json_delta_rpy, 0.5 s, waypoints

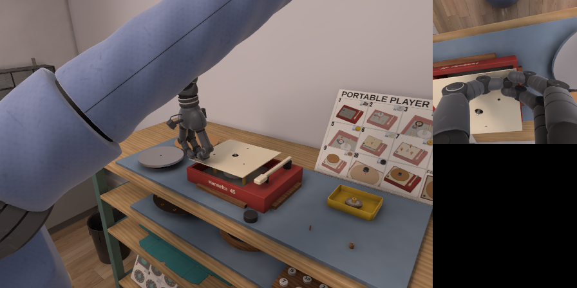R 648 -39 98, 10 -5 -99, 22 97 -2, 0, tips 0 -13 158, 15 14 159, -15 4 159. Base. Camera 29 -657 506, 69 61 -39, 65 -76 -3

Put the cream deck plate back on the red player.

{"arm": {"position": {"x": 0.0, "y": -0.4, "z": -11.7}, "rotation": {"roll": -0.1, "pitch": -0.4, "yaw": 0.0}, "thumb": {"thumb_x": 0.0, "thumb_y": 12.7, "thumb_z": -8.9}, "index": {"index_x": 0.0, "index_y": -13.0, "index_z": -5.9}, "middle": {"middle_x": 0.0, "middle_y": -2.3, "middle_z": -1.4}}}
